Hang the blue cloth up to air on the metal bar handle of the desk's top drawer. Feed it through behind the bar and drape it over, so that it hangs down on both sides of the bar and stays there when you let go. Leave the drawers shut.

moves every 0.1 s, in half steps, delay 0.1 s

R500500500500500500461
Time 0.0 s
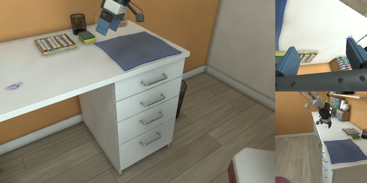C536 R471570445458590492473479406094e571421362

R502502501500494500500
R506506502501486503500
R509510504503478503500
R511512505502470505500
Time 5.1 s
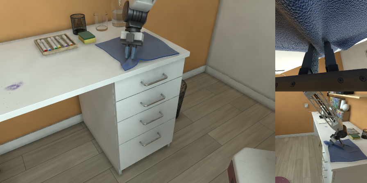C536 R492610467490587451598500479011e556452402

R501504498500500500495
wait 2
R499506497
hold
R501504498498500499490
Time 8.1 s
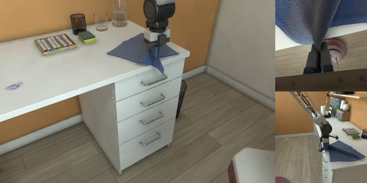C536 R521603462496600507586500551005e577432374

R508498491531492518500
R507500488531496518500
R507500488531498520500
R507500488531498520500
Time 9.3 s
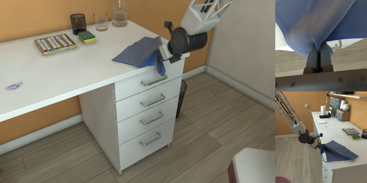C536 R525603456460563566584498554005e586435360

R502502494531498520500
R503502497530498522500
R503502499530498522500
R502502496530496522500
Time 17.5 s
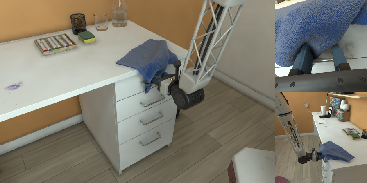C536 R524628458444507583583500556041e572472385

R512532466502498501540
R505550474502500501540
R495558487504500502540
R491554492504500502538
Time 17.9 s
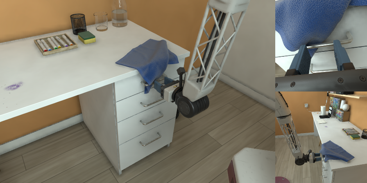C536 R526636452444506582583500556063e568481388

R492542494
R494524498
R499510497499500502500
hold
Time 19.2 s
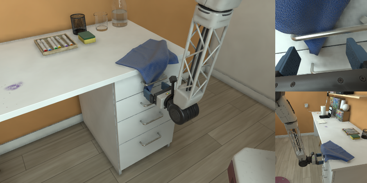C536 R518643457444504582583500556094e562488391

R476500520
R480500515502502501500
R489500510
R497500503500500500500
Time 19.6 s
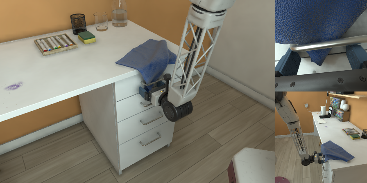C536 R514643461444503583583500556094e560489392

hold
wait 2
R499500502
R498500504500500500460
R498500504500500500460
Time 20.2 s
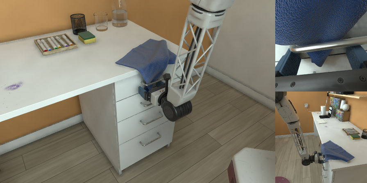C536 R514643461444503583583500556094e560489392

R500500500500500500460
hold
R500500500
R500500500500500500460
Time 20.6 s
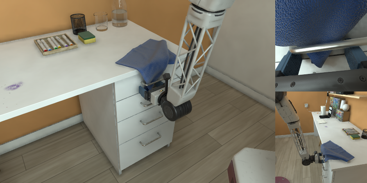C536 R513643461444503583583500556074e560489392

R500500500500500500460
R500500500500500500490
R499500502500500500490
R498500504500500500490
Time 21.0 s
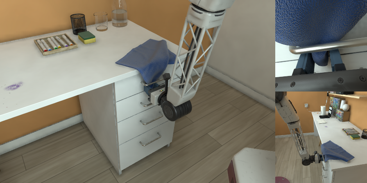C536 R513643461444503583583500556027e560489392

R496500505500500500490
R496500505500500500490
R498500506500500500491
R498500506500500500491
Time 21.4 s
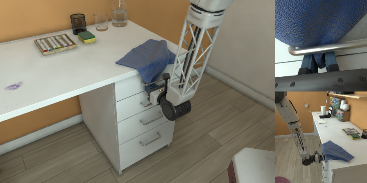C536 R513643462444503583583500556017e560489392

R496500505500500500492
hold
hold
R498500506498500499495
hold
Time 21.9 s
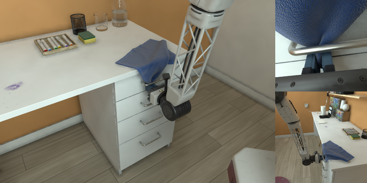C536 R513643462444503583583500556009e560489392

hold
R498500504
hold
hold
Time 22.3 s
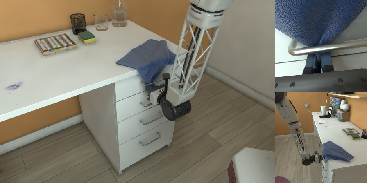C536 R513643462444503583583500556006e560489392

hold
R496500505
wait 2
R505514493
R513528484
R526538474
R534538471501498498500
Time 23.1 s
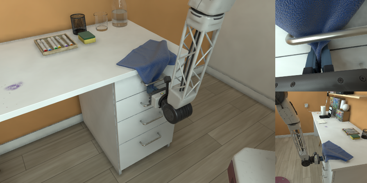C536 R516648459444504583583500556006e560493394

R539542471
R537546475498500499500
R531550483496500498500
R525556491495500496500
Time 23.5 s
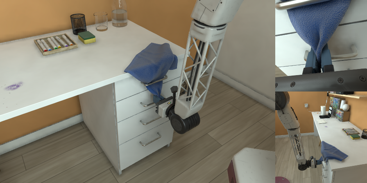C536 R524658453443505582582500557006e561500397

R520560500495500496500
R514560504493500497500
R508550506494500498500
R505542504497502497500
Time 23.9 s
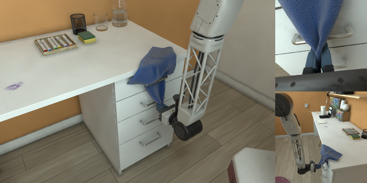C536 R527670454444510582582500557006e561510403

R503538503497502497500
R502536501496500498500
R501534498
R501530498
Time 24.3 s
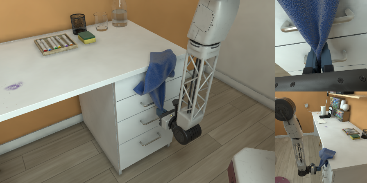C536 R527678454444512582583500556006e560516406

R500518500
hold
R500500500
hold
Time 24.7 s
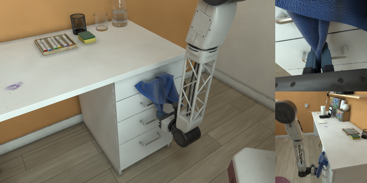C536 R527681454444512582583500556006e559518406

R500500500498500499534
hold
hold
hold
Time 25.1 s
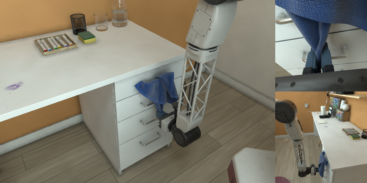C536 R527681454444513582583500556006e559518406

hold
hold
hold
hold
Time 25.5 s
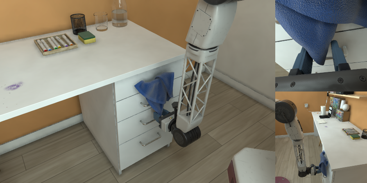C536 R527681454444513582583500556040e559518406

R503500499
R510500487
R519500471497500497500
R531500454493502495500
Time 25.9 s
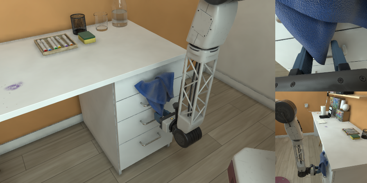C536 R529681451444514582583500556040e560517406

R537496444492502494540
R539482439485502489540
R538466442477504483540
R530454456473504482540
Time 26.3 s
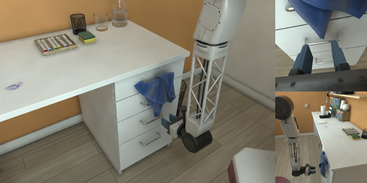C536 R538677438448528581584499555050e563506401

R522448470472504479540
R514444478472502479530
R513444480472502479500
R512444481469500480500
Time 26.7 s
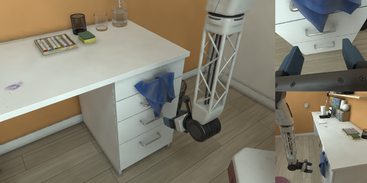C536 R542665432455551573585497553094e566483393

R512442481469500480500
R512442481469500480500
R512442481469500480500
R510442482471498481500
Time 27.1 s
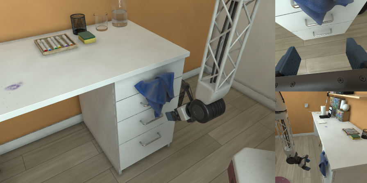C536 R545653428464572559584497554094e572461383

R510446482473498482500
R511454485474500484500
R507460488478500486500
R506470492485500489500
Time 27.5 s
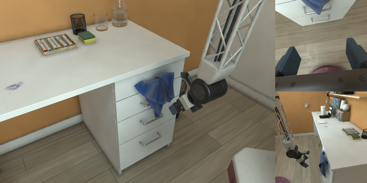C536 R548643424473585545584497555094e578447374

R502478494490500493500
R501490498493500497500
R499496502
hold
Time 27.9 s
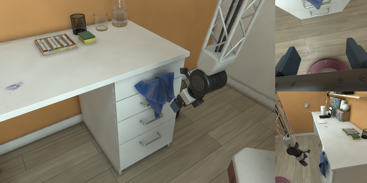C536 R548640424476588540583498555094e579444372

hold
hold
hold
hold
